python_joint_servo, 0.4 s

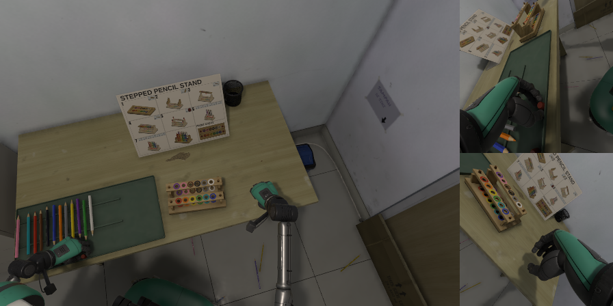R joints 48 36 -35 77 65 -66 -37, 607 -219 900, 10 -7 -99, 62 78 1, 24, tips 15 27 124, 21 66 125, 4 66 126, -13 67 122, -28 69 110. L joints -57 20 28 132 58 -46 -42, 206 329 769, 0 0 -100, -92 39 0, 14, tips 13 -29 124, 24 -60 125, 6 -56 124, -10 -40 62, -21 -39 56. Torso joints 295. Base. Camera 271 -228 1937, 41 16 -90, 37 -93 1
right.servo_j([0.832, 0.632, -0.604, 1.345, 1.134, -1.148, -0.648])
right.gripper.move(0.024)
right.move_thumb(0.015, 0.027, 0.124)
right.move_index(0.021, 0.066, 0.125)
right.move_middle(0.004, 0.066, 0.126)
right.move_ring(-0.013, 0.067, 0.122)
right.move_little(-0.028, 0.069, 0.110)
left.servo_j([-1.003, 0.341, 0.483, 2.296, 1.021, -0.796, -0.727])
left.gripper.move(0.014)
left.move_thumb(0.013, -0.029, 0.124)
left.move_index(0.024, -0.060, 0.125)
left.move_middle(0.006, -0.056, 0.124)
left.move_ring(-0.010, -0.040, 0.062)
left.move_little(-0.021, -0.039, 0.056)
torso.move(0.295)
base.move(0.000, 0.000, 0.000)

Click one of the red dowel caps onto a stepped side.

right.servo_j([0.831, 0.632, -0.604, 1.345, 1.135, -1.147, -0.648])
right.move_thumb(0.016, 0.027, 0.124)
right.move_ring(-0.012, 0.066, 0.122)
left.servo_j([-1.005, 0.327, 0.493, 2.310, 1.020, -0.811, -0.730])
left.gripper.move(0.030)
left.move_thumb(0.016, -0.021, 0.124)
left.move_index(0.024, -0.066, 0.125)
left.move_middle(0.006, -0.065, 0.125)
left.move_ring(-0.010, -0.040, 0.065)
left.move_little(-0.022, -0.039, 0.060)
